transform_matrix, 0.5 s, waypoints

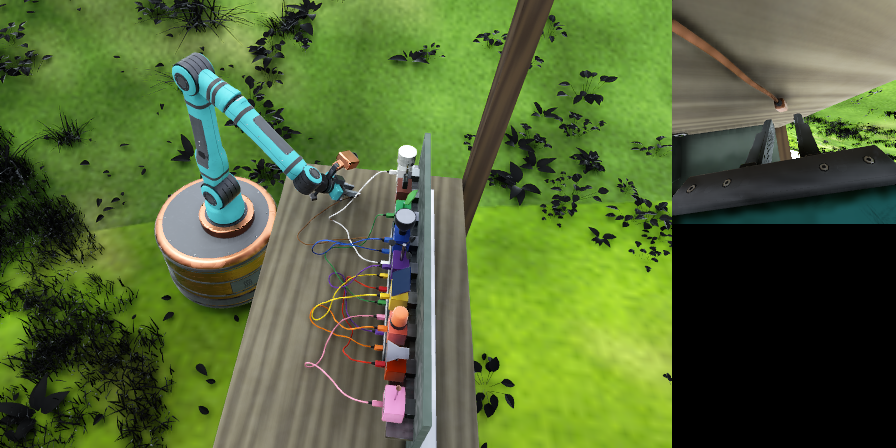R 675 -72 859, 66 49 -57, -59 81 0, 28. Base. Camera 882 -1328 2198, -13 62 -77, 97 23 2
matrix: -0.461 -0.592 0.661 0.675 -0.339 0.806 0.486 -0.072 -0.820 0.000 -0.572 0.859; gripper: 0.028
base: 0.000 0.000 0.000

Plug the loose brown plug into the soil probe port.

matrix: -0.473 -0.565 0.676 0.675 -0.323 0.825 0.464 -0.072 -0.819 0.001 -0.573 0.835
